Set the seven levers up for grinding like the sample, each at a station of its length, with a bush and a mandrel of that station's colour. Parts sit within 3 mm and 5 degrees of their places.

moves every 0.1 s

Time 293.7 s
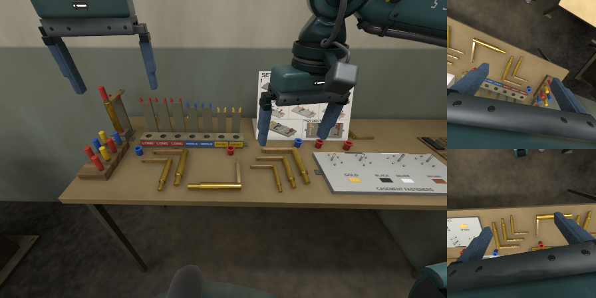C540 R532553320500600500401500483110e603511297 L454533329500600500401500484110e405496275

hold
R500497500 L500497500
R500490500e500491500 L500490500e500491500
R500482500e500482500 L500482500e500482500
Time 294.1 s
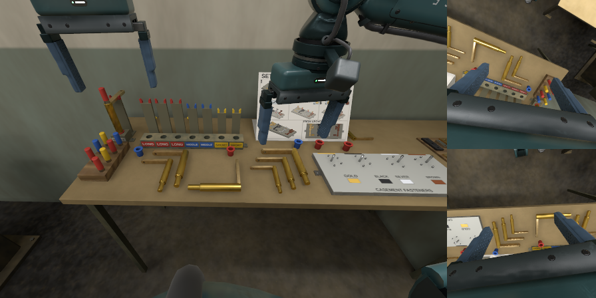C540 R532552320500600500401500483110e602512297 L454532329500600500401500484110e405497275

R500477500e500477500 L500476500e501477500
R500476500e499478500 L500476500e501478500
R500478500e500479500 L500478500e500479500
R500484500e501481500 L500485500e498481500
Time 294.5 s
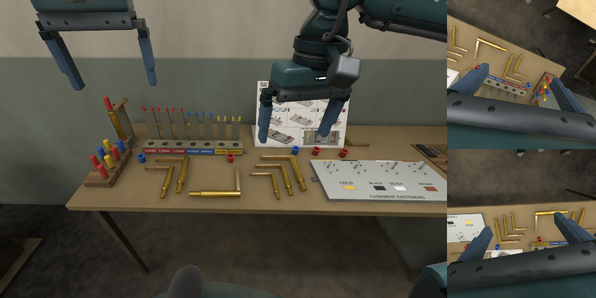C540 R532551320500600501401500483110e602512297 L454531329500600500401500484110e405497275

Re501489500 L500493500e498489500
hold
hold
hold
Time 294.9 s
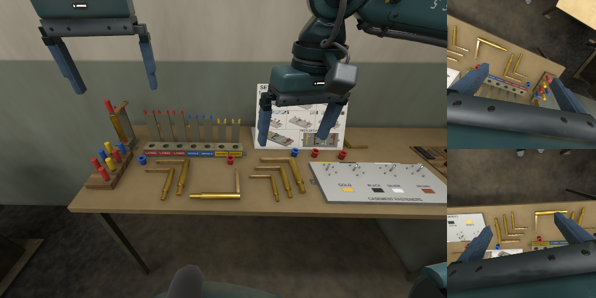C540 R532553320500600500401500483110e603511297 L454533329500600500401500484110e405496275

hold
hold
L501500500
L504501499499499498500
L509503498499498496500
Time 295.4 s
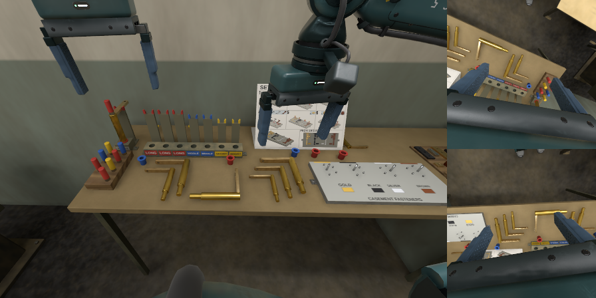C540 R532552320500600500401500483110e602511297 L455533329502600499402502483110e405496275

L513504497498497493500e498500499
L517505495497496491500e498499498
L521505494496494489500e498500499
L525505493495492487500e498502499
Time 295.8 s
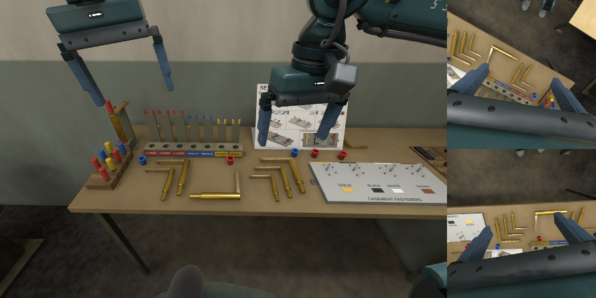C540 R532553320500600501401500483110e603511297 L463535327517599495404515475110e404497275

L529504491494490485500e497502499
L532502490492488483500e497502499
L535500488489487482500e497502500
L537497488486485480500e497502500
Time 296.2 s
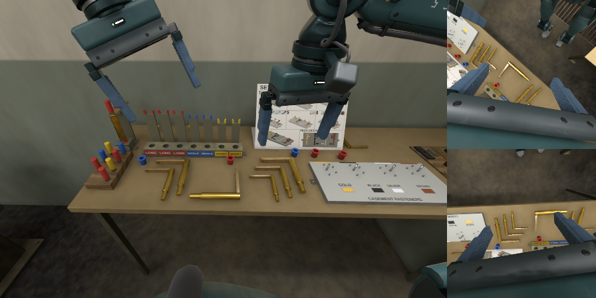C540 R532552320500600501401500483110e603511297 L478536322542590487417533455110e403497275

L539494489484482479500e496502499
L539490490481479479500e495503499
L538485492477477479500e495504499
L536482496473475478500e495504499
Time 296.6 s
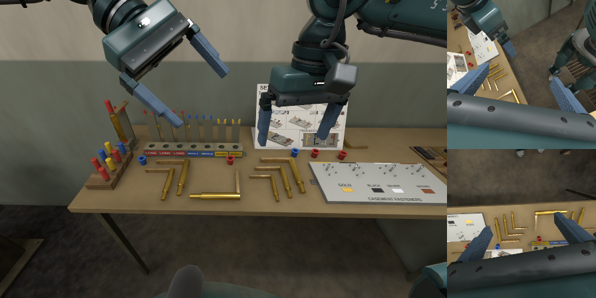C540 R532553320500600501401500483110e603511297 L492532318569570482444536425110e402498274

L532479502469473478500e495504499
L527478508465471479500e494504499
L522479515462470479500e494504498
L516483522459469480500e494504498
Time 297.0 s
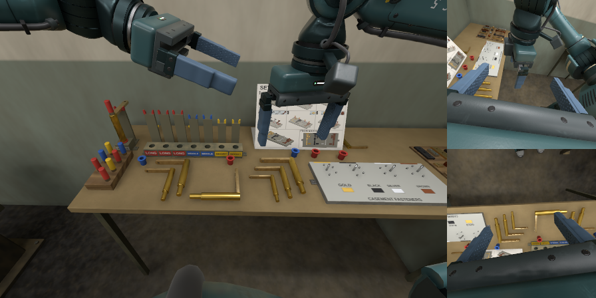C540 R532553320500600500401500483110e603511297 L506522323594532494496493400110e400500274

L509488529455467481500e494504498
L502495534452467482500e494504498
L497502538449467483500e497502499
L496509539445466483500e501499500
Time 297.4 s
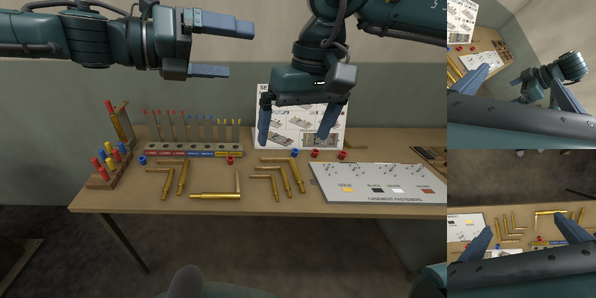C540 R532553320500600500401500483110e603511297 L506521338595514527528425440110e398501273

L496514535443466482500e505496501
L496517530444467482500e509494503
L496519524447468483500e511492503
L493521520449468483500e512492503
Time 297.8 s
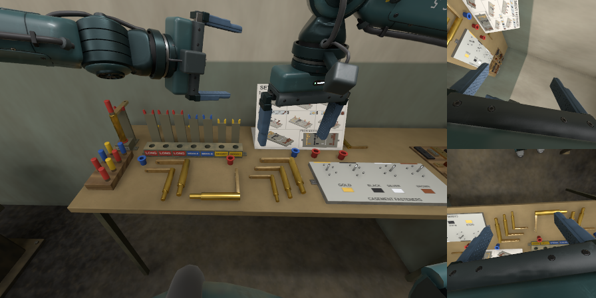C540 R532553320500600501401500483110e603511297 L504528349581524553517403518110e402498274

L485523517450465482500e510492501
L475524515452461482500e507493499
L465523510456459484500
L460520504460459486500
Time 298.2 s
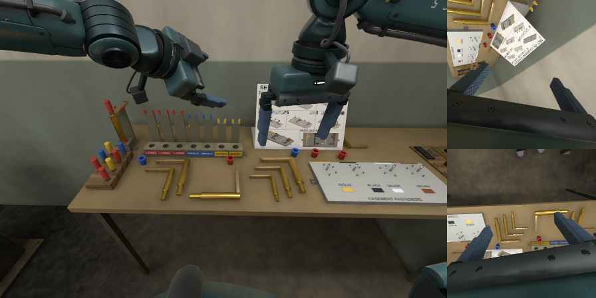C540 R532553320500600500401500483110e602511297 L494538355555550567466441573110e404495274

L459518496463461487500
L461517488465463489500
L465515480466465490500e495500496
L469512474468468492500e494501496
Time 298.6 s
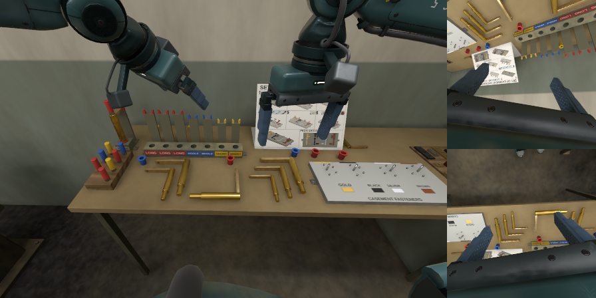C540 R532552320500600500401500483110e602511297 L478545350530577556420488558110e403494272

L474510470470471494500e496499496
L478507467473474496500e497498496
L480504467475477498500e496499496
L481503469478480500500e497500497
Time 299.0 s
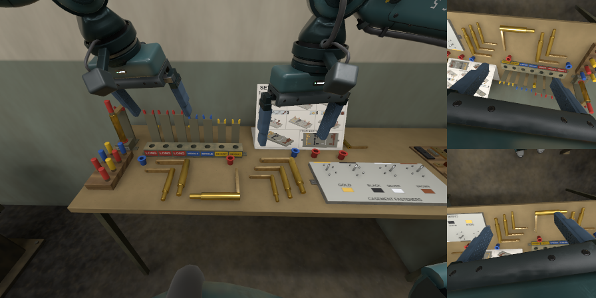C540 R532553320500600501401500483110e602511297 L466549334517595527402512517110e401494270

L483502472481483502500e498501498
L483501476485485504500e498501499
L483500480488488505500e498501499
L484500483490490505500e498501499
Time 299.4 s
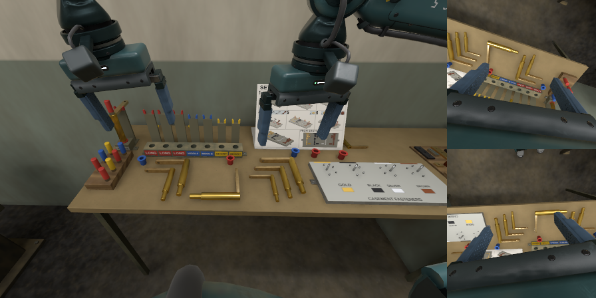C540 R532552320500600500401500483110e602511297 L460549325508599510400509496110e399494269

L487500487492492505500e499500500
L489499490494494505500
L492500492495495504500
L495500495497497502500
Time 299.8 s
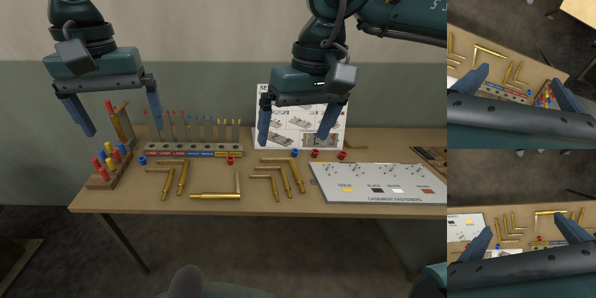C540 R532553320500600501401500483110e602511297 L455549320501600500401501484110e399494268

L497500498
hold
L500500500
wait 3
R498500498499501501500
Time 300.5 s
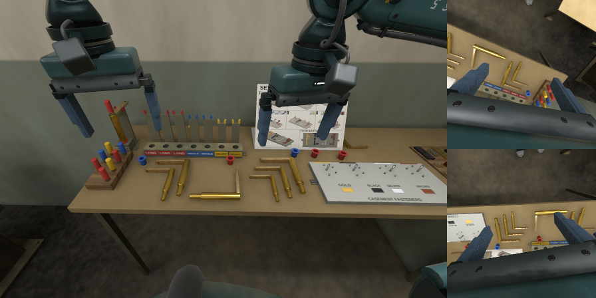C540 R532553320500600500401500483110e603511297 L454549320500600500401500484110e399494268

R494501496498502503500
R490501494496504505500
R486501491495506507500e500498498
R482501488493508509500e501497497
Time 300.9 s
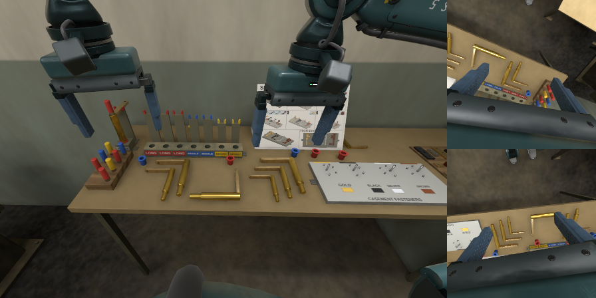C540 R528553318493600495401492490110e602511297 L454548320500600500401500484110e399494268

R478500486490510511500e501498498
R474497484488513513500e501498498
R471494483486516515500e502498497
R468491482483518516500e502498497
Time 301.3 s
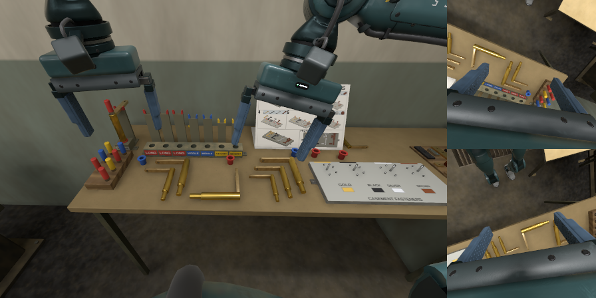C540 R517552311472594482404474511110e603510296 L454548320500600500401500484110e399494268

R465487483480521516500e502498498
R463482485477524516500e501498498
R462476489474527517500e502498497
R462471495470530517500e502498496
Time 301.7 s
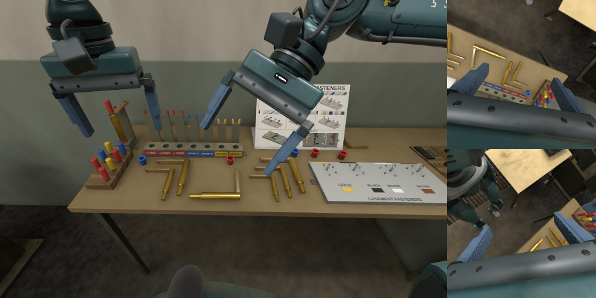C540 R501544304442575468424464554110e603509295 L454549320500600500401500484110e399494268

R464467503467532516500e502497496
R467465512464534516500e502497496
R471464523460536515500e503497496
R478466534457538515500e503498496
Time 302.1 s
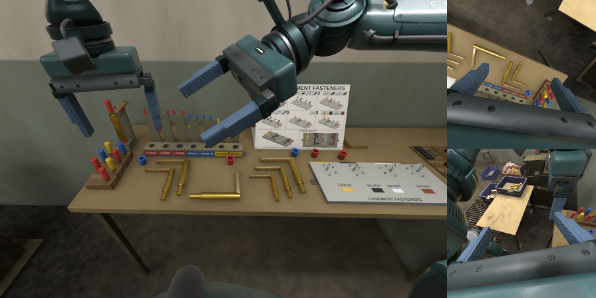C540 R488532307416546472462487592110e604507293 L454548320500600500401500484110e399494268

R486470545455539515500e503498495
R495478555452540514500e503498495
R505487562451541514500e502498496
R515497565450542515500e503497495
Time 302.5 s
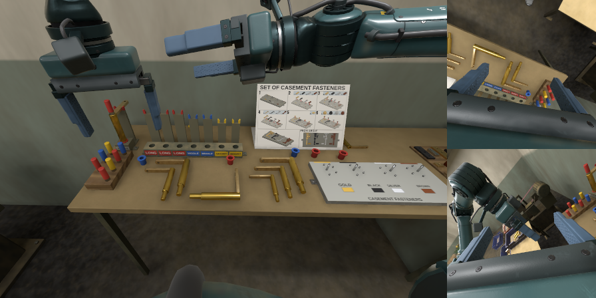C540 R483520328402517506515551585110e605505291 L454548320500600500401500484110e399494268

R525506564450543516500
R532514559450542516500
R536516550450541518500
R537518538452541520500
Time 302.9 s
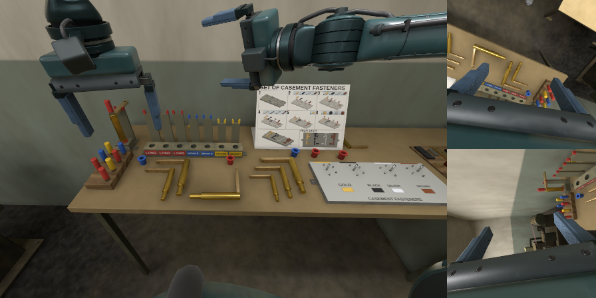C540 R496524357421521558524597497110e605504289 L454548320500600500401500484110e399494268

R536519525454540521500
R535521513456538520500
R533523502458537519500
R531525491460537517500
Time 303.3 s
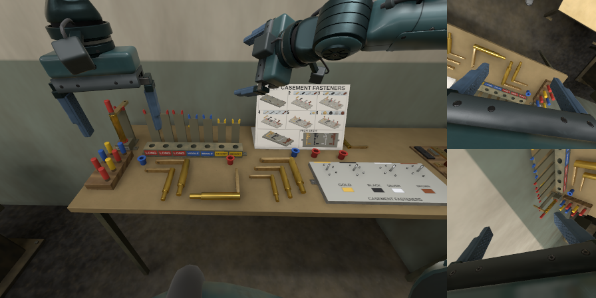C540 R510532364447544573482578440110e605503288 L454548320500600500401500484110e399494268

R528526481462535514500
R525525473464533511500
R522523468466531508500
R520519464468529505500
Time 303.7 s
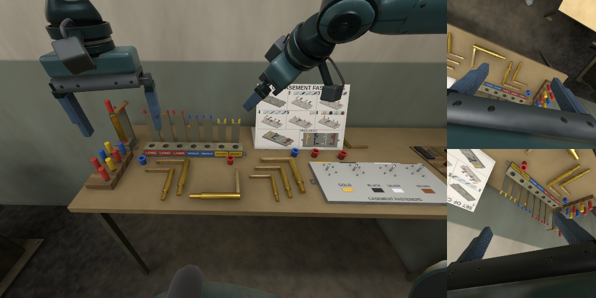C540 R523544353474577558431527433110e605501287 L454548320500600500401500484110e399494268

R517514461471527503500
R515510460474524501500
R514507461476521499500
R512504463479519498500
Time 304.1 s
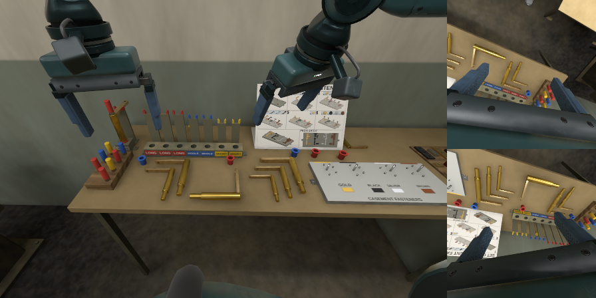C540 R529549338487593533411504454110e604499286 L454548320500600500401500484110e399494268

R510501466482516497500
R509499470484513496500
R507497475487510497500e499501502
R506497481490508497500
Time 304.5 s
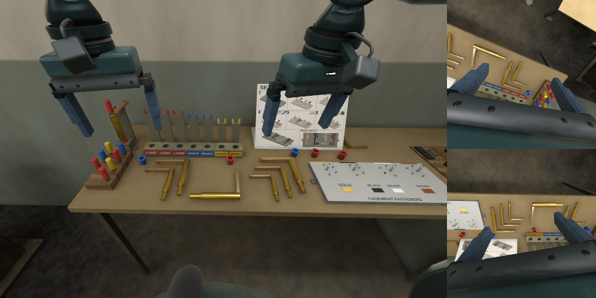C540 R534549322497600508403499477110e604498286 L454548320500600500401500484110e399494268

R505498486492506497500
R502499490495504498500
R501499495
hold
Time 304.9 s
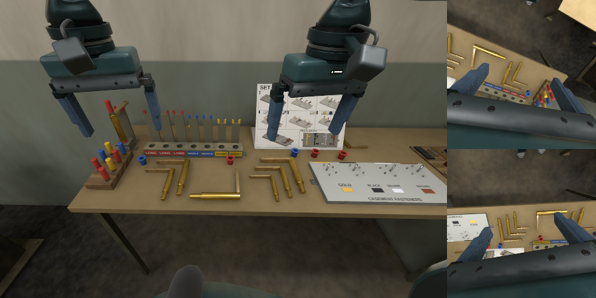C540 R535548318500600500401500484110e604498286 L454548320500600500401500484110e399494268

hold
hold
hold
B505501499
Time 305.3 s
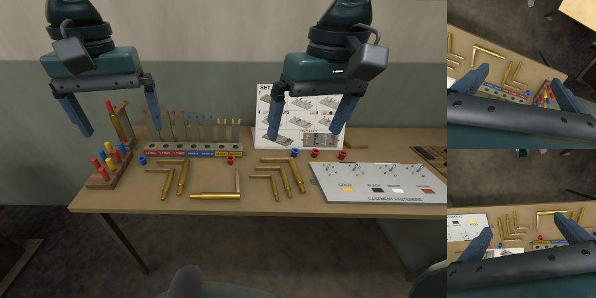C540 R536548318500600500401500484110e604498286 L454548320500600500401500484110e399494268

B514503496
B525504492
R499501503499500500500 B536506489
B545508487
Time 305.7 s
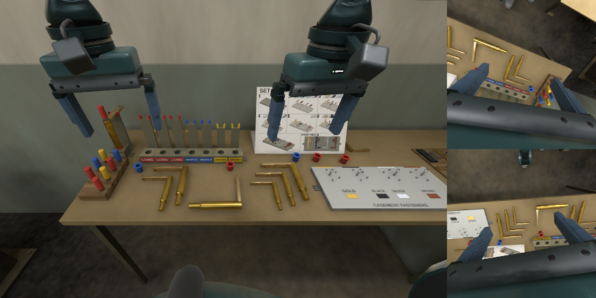C540 R536548318500600500401500484110e604498284 L454548320500600500401500484110e399494265

B552509485
R499501501 B558509482
B563510481
B565511480
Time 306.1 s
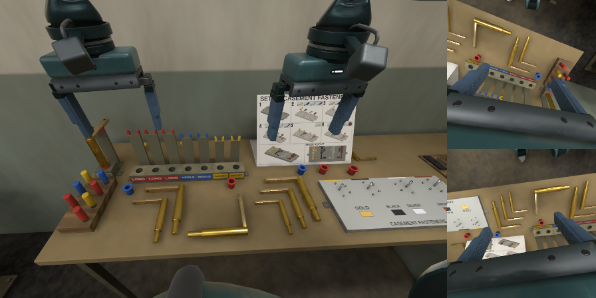C540 R536548318500600500401500484110e604498283 L454548320500600500401500484110e400494264

B566511480
B564511481
B561510482
B556509483
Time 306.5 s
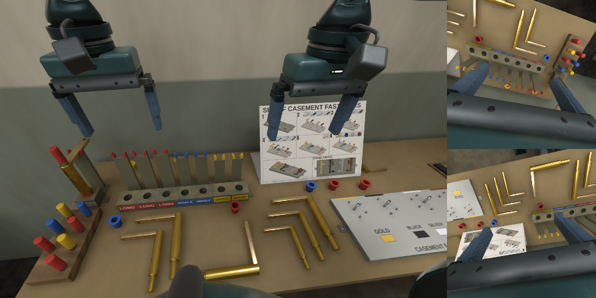C540 R536548318500600500401500484110e604498283 L454549320500600500401500484110e400494264

B550508485
B542507487
B533506490
B523504493
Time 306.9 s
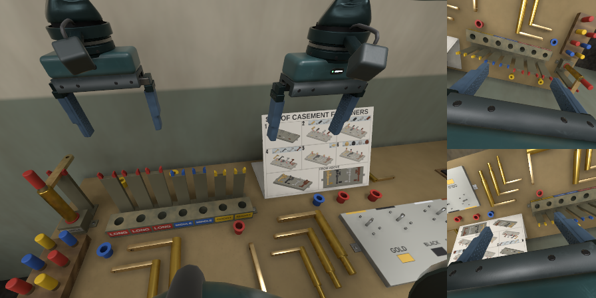C540 R536548318500600500401500484110e604498285 L454549320500600500401500484110e399494267

B512502496
hold
hold
hold
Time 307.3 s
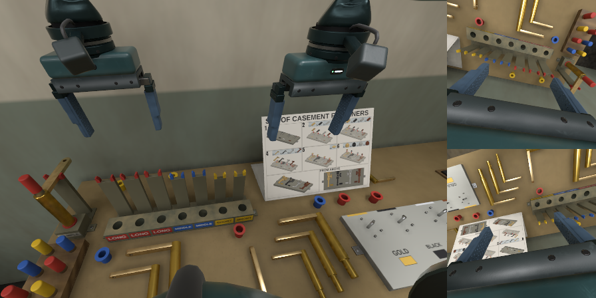C540 R536548318500600500401500484110e603498286 L454548320500600500401500484110e399494268

hold
hold
hold
hold
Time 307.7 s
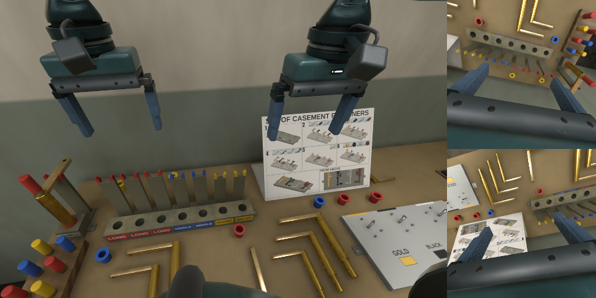C540 R536548318500600500401500484110e604498286 L454548320500600500401500484110e399494268

L497506498500500500460
L492514496500500500460
L484527491500501500460
L478538487500501499460
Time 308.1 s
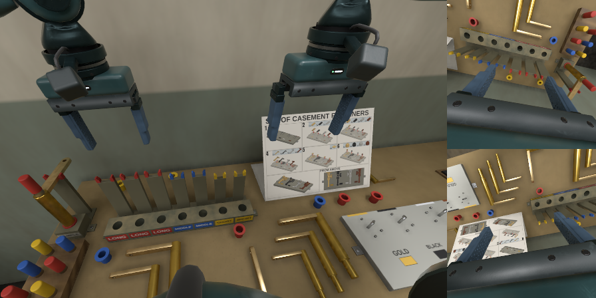C540 R536548318500600500401500484110e604498286 L449557317500600500401500485083e395497267

L474549485500501499466e473521488
L472557484500501500500e474523487
L470559484e475526487
L469558484e474531486
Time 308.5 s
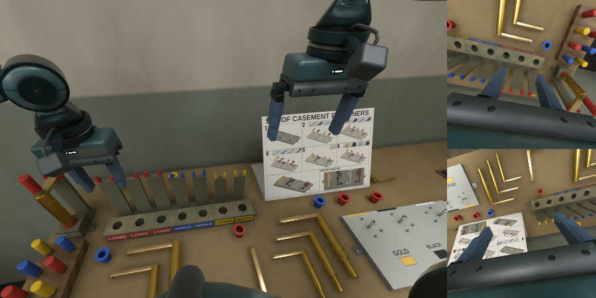C540 R536548318500600500401500484110e604498286 L439578311501600500401501486054e383507261

L466556483e472538482
L464556483e472547479
L464556484500499501500e477546478
L467556487e483540479
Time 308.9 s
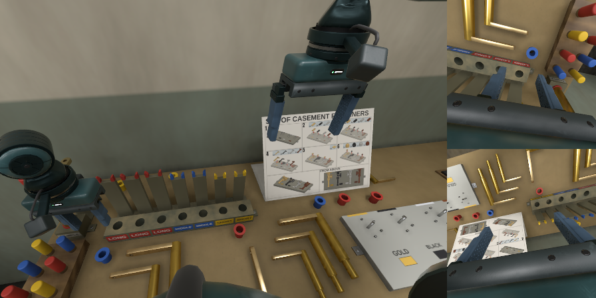C540 R536548318500600500401500484110e604498286 L424603303501600500401501485054e372526253

L477554491500499501500e491530489
L487548495e497525499
L494535498e499519502
L498522500
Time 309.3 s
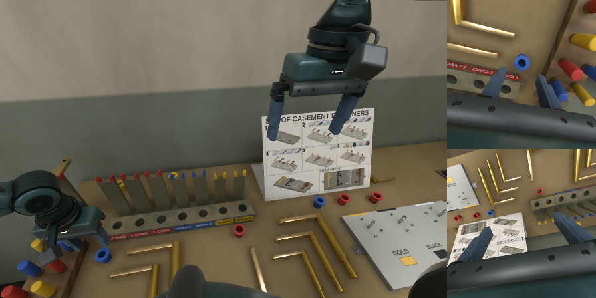C540 R536548318500600500401500484110e604498286 L417624300500600500401500485054e369537250

L500510501
hold
hold
hold
L500502498
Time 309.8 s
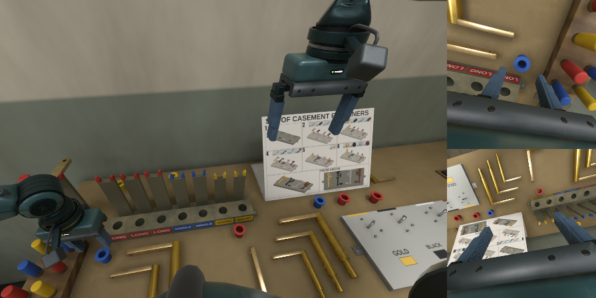C540 R536548318500600500401500484110e604498286 L417626301500600500401500485054e370538251

L501506497
L501510497
L500513498
L500516499
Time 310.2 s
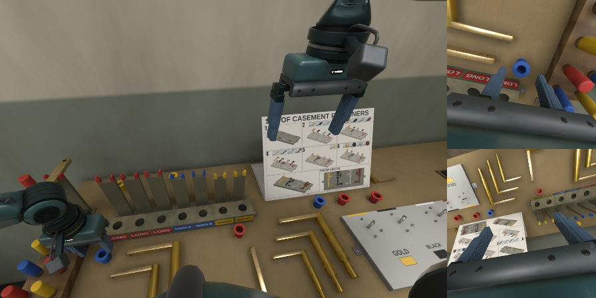C540 R536548318500600500401500484110e604498286 L417631299500600500401500485054e370540252

L500517500
L500514501
L500511500500500500460
L500507500500500500460
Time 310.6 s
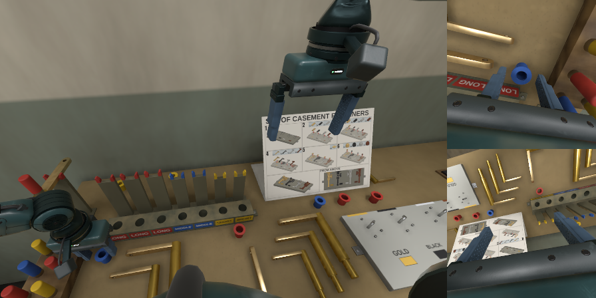C540 R536548318500600500401500484110e604498286 L417636299500600500401500485054e371542254

L500503500500500500460
hold
hold
L500500500500500500460
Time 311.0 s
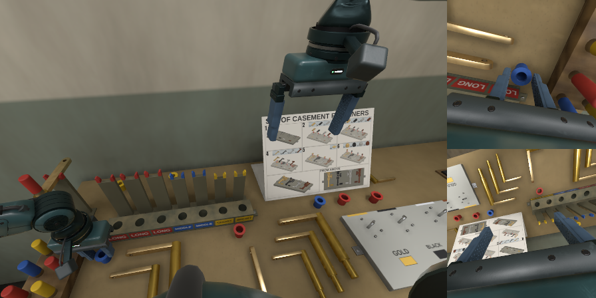C540 R536548318500600500401500484110e604498286 L417637299500600500401500485035e371543254

L500500500500500500462
hold
hold
R506504502500500500460 L500496500
R515508504500500500460 L500492500
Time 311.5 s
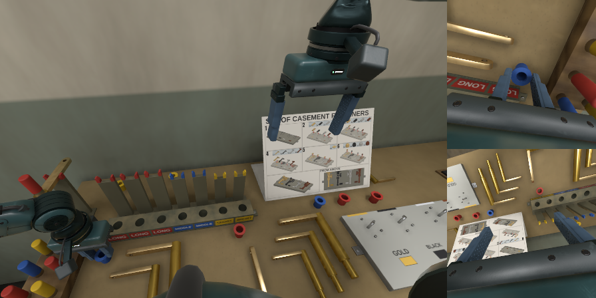C540 R537549318500600500401500484108e604499286 L417636299500600500401500485034e371543254

R528516508500500500460 L500485500
R540523512501500500460 L503480501
R550529514501499501464e531533483 L512476506500497500500
R555533515e531536479 L524474513500493501500
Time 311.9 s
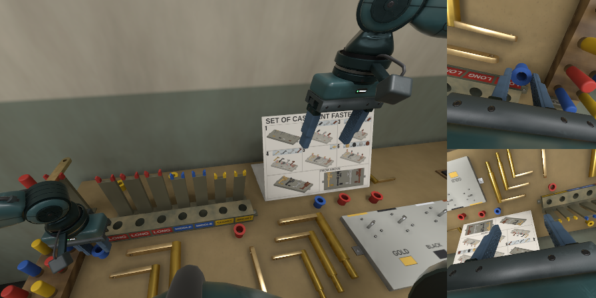C540 R553558323499600501401499483072e616510281 L419628300500600500401500483034e371540253

R557536516e528541480 L538475521500489501500
R558537516e525545480 L549477526501485501500
R558537516501500499500e519540480 L554482528501482501500
R558536515 L557486529501480500500
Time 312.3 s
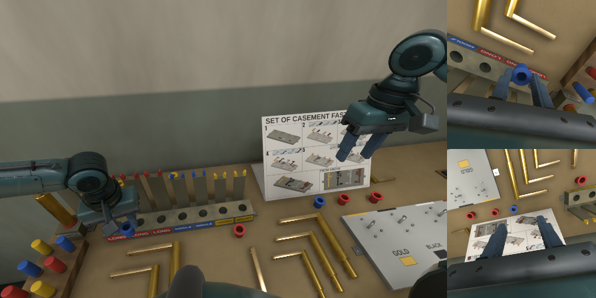C540 R577574330498600501402499483054e626528272 L439618311498600501407498463034e381536271

R558535515 L557491528501479498500
R559535516 L556494526501479498500
R559534517500501499500 L548500522500482498500e538503530
R559533518 L537504517500487498500e532504522
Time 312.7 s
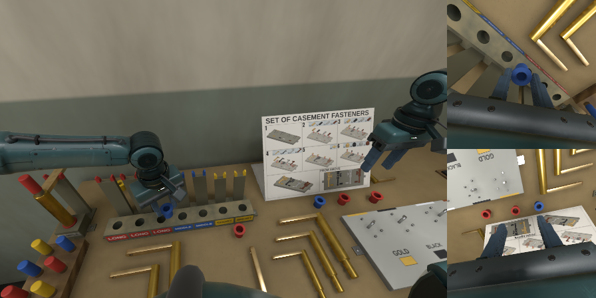C540 R602589337499600501401499483054e629536266 L462616322499600501422500437034e399537288

R559533518500501499500 L521509511500492499500e519505512
R557535518 L509512505
R552540517500500499500 L502511502
R545544515500500499500 L500508500
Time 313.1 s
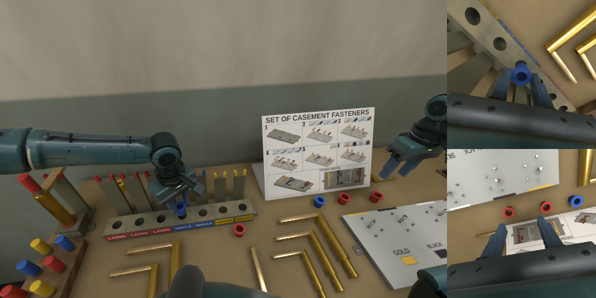C540 R627604344499600500401499484054e628536270 L468619325499600501427500431034e405539292

R531546511 L499505500
R518544508501501499500
R507534505
R501521503
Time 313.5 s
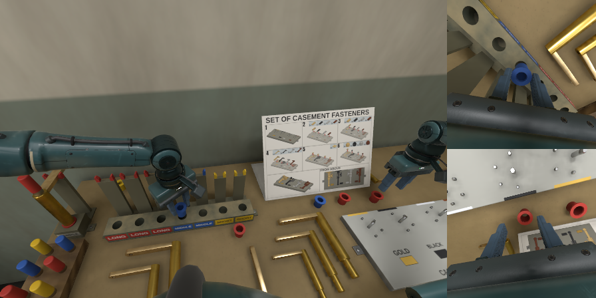C540 R636623347500600499401499485054e624539279 L468621325500600501427501432034e405540292

R499510501
hold
hold
R500499501
L500501500
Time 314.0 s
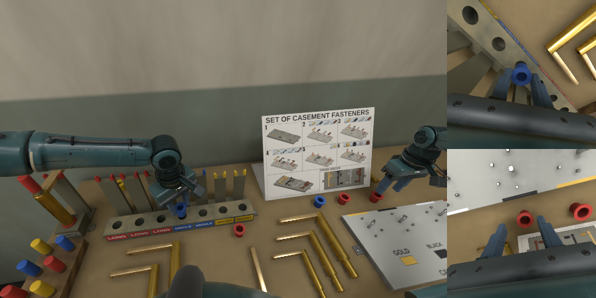C540 R636625347500600500401500485054e624540280 L468621325500600501427501432034e405540292

R498501502 L499504502
R497503504 L499508503
R497503505500499499500 L499509503
R497505505 L499509501
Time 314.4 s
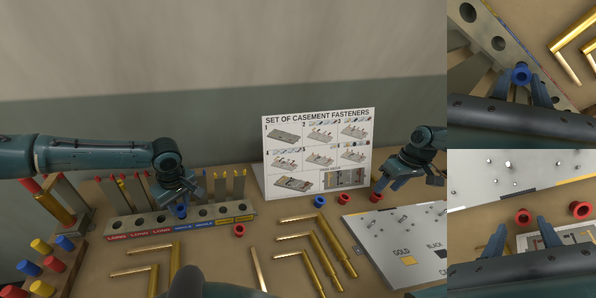C540 R635626349500600500401500485054e623540281 L468623326500600501427500432034e406542292

R498511503 L500510500
R499516503 L500511500
R500518501e497515504 L500507500e501505500
R499516500500500500460 Le500499500
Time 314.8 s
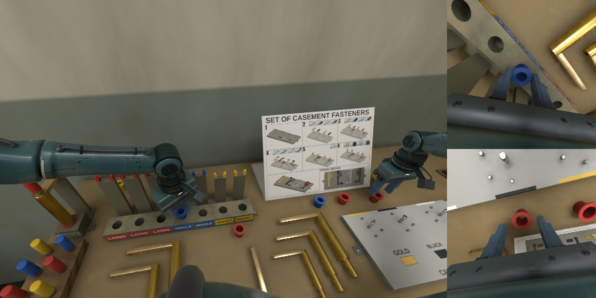C540 R634632350500600500401500484054e621543284 L468627326500600501427500432034e406544292

R501510499500500500460
R500503501500500500460
R500500501500500500460
hold
